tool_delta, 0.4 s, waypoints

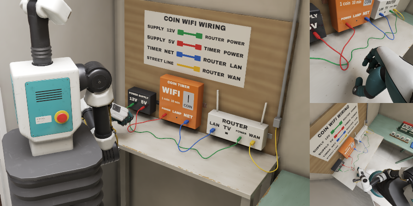R -139 886 1730, 4 90 42, 99 0 -10, 19, tips 17 23 106, 17 71 108, 6 44 74, -10 40 66, -22 39 60. Base. Camera 969, 1 41 91, 100 -2 0

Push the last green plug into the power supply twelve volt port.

R498500499500500500501t499500500i500500500m500500500r500500500l501500499 B500500500
